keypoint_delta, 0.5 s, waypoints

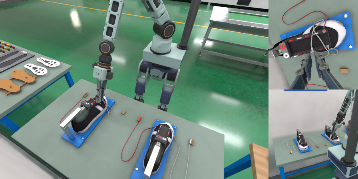R -186 569 500, -20 90 -40, 41 45 80, 12. Base. Camera 698, 1 71 71, 100 -2 0

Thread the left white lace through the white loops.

R501517491
